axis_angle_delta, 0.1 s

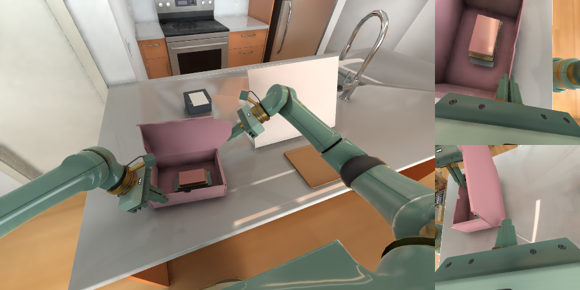R 517 -196 106, 10 75 -65, 99 -14 0, 0. L 385 55 55, -7 -50 -87, -99 14 0, 3. Base. Camera 125 -26 520, 65 -22 -73, -32 -95 0

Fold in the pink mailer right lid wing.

right position: 0.0 0.2 -0.1; rotation: 0.97 -0.18 0.14 1.2
left position: 0.0 0.0 0.0; rotation: 0.41 0.06 -0.91 0.3; gripper: 0.0
base: 0.0 0.0 0.0
